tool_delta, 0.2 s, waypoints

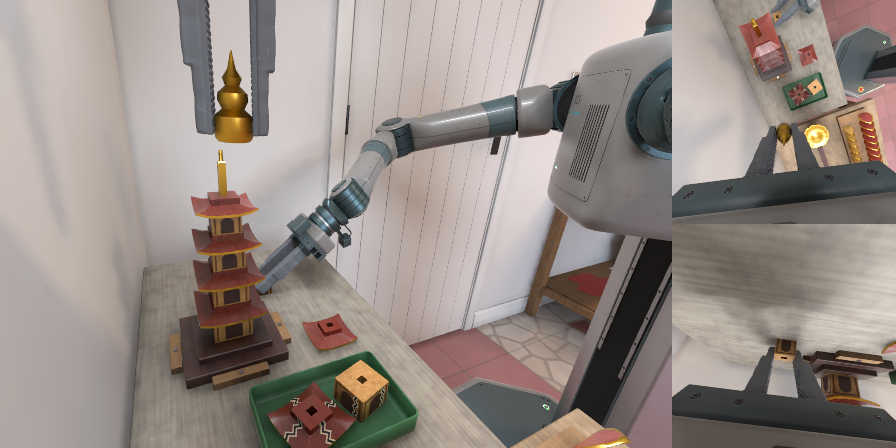R -136 371 613, -69 64 -33, 43 0 -90, 33. L -75 19 259, 0 100 -1, 97 0 23, 26. Base. Camera 396, 2 35 93, 100 -6 0

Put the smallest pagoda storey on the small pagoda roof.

R477500480500500500467 L500500500500500500474 B500500500
